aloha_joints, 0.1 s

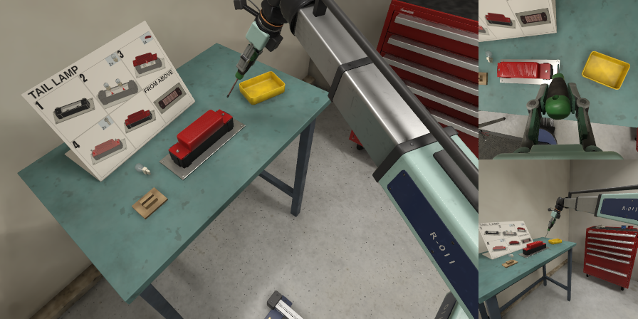R joints 28 100 148 148 20 -81 149, 810 -310 227, 44 15 -88, 9 -99 -12, 32. Torso joints 667. Base. Camera 298 238 733, 46 -43 -78, -74 -67 -7
[0.481, 1.745, 0.148, 0.148, 0.348, -1.405, 2.605, 0.34, 0.667, 0.000, 0.000, 0.000]

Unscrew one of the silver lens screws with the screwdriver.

[0.372, 1.786, 0.179, 0.179, 0.133, -1.626, 2.814, 0.19, 0.667, 0.000, 0.000, 0.000]
